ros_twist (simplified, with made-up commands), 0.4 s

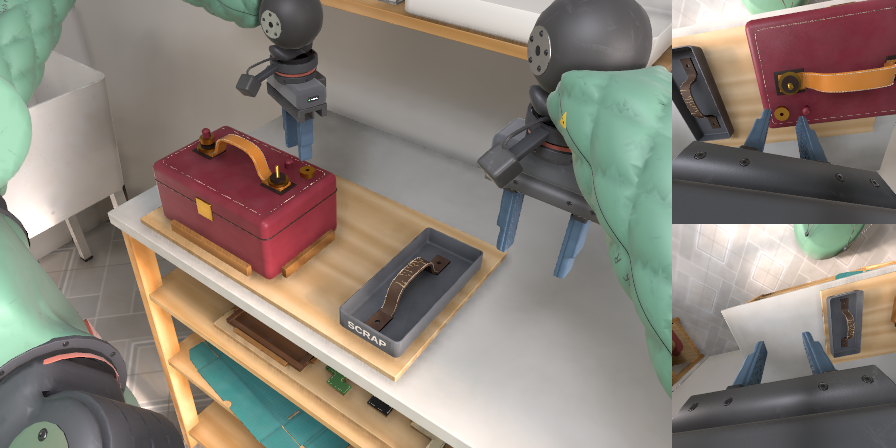R 503 -381 312, 0 0 -100, -16 99 0, 50. L 562 77 200, 0 0 -100, 20 98 0, 36. Camera 61 -595 708, 51 59 -63, 75 -66 -1

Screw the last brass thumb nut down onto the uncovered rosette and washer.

right_twist: {linear: {x: 0.000, y: 0.000, z: 0.000}, angular: {x: 0.00, y: 0.00, z: 0.00}}
right_gripper: {position: 0.050}
left_twist: {linear: {x: 0.026, y: -0.006, z: -0.051}, angular: {x: -0.01, y: 0.00, z: 0.83}}
left_gripper: {position: 0.036}
